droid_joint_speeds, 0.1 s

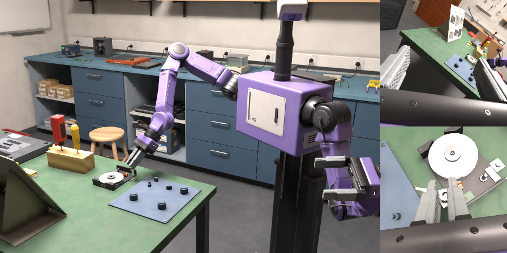R joints 135 45 19 120 -136 -40 -65, 566 -271 61, 71 2 -71, 3 -100 0, 16. L joints 4 19 -113 120 57 126 -65, 367 456 257, 78 -62 -7, -56 -74 36, 94. Torso joints 747. Base. Camera 1106 973 698, -52 -79 -34, -84 55 0

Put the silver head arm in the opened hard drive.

[0.19, 0.03, -0.55, -0.67, -0.39, 1.93, -1.56, 0.90, 0.01, 0.02, 0.00, 0.00, 0.00, 0.01, 0.02, 0.00, -0.008, 0.000, 0.000, 0.00]
